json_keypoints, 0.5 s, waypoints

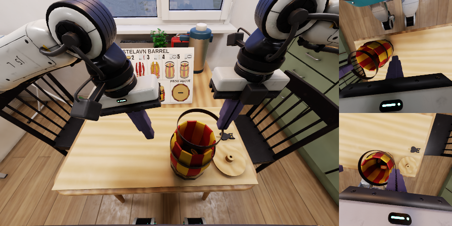R 365 -153 243, 0 1 -100, 3 -100 -1, 3. L 340 55 233, 0 -20 -98, -3 98 -20, 0. Base. Head 0 49. Camera 148 0 538, 66 0 -75, 0 -100 0
{"right": {"points": [364.3, -154.6, 362.8, 364.5, -142.1, 242.9, 365.1, -164.7, 242.7]}, "left": {"points": [339.9, 79.4, 350.1, 340.2, 65.2, 230.6, 340.7, 45.7, 234.5]}, "base": [0.0, 0.0, 0.000], "head": [-0.002, 0.850]}

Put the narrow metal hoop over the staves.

{"right": {"points": [346.7, -141.5, 358.6, 346.2, -129.8, 238.7, 346.7, -149.8, 238.4]}, "left": {"points": [339.8, 79.5, 350.1, 340.2, 65.3, 230.6, 340.8, 45.7, 234.5]}, "base": [-0.2, 0.0, 0.000], "head": [-0.005, 0.850]}
